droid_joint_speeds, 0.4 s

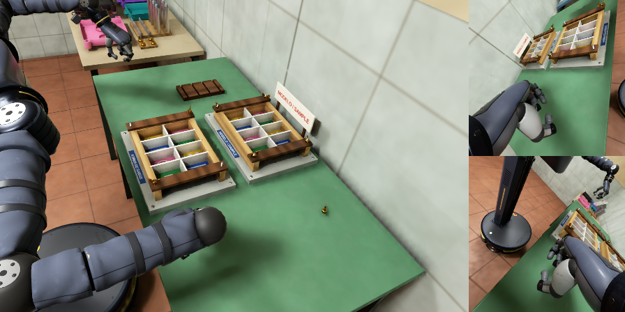R joints 102 111 -107 104 121 -90 -99, 263 -488 86, 0 0 -100, -2 100 0, 14, tips 18 26 107, 17 67 108, 6 44 74, -10 40 66, -21 39 59. L joints 81 78 -74 117 102 -61 -18, 460 270 172, 0 0 -100, -57 82 -1, 12, tips 17 -28 107, 17 -67 108, 7 -44 74, -10 -40 66, -21 -39 60. Torso joints 656. Base. Camera 68 -884 801, 48 55 -68, 80 -60 9

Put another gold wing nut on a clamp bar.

[0.00, -0.14, -0.19, -0.85, -0.06, -0.31, -0.91, 0.86, 0.000, 0.000, 0.000, 0.000, 0.000, 0.000, 0.000, 0.000, 0.000, 0.000, 0.000, 0.000, 0.000, 0.000, 0.000, 0.00, 0.00, 0.00, 0.00, 0.00, 0.00, 0.00, 0.87, 0.000, 0.000, 0.000, 0.000, 0.000, 0.000, 0.000, 0.000, 0.000, 0.000, 0.000, 0.000, 0.000, 0.000, 0.000, 0.000, 0.000, 0.000, 0.000]
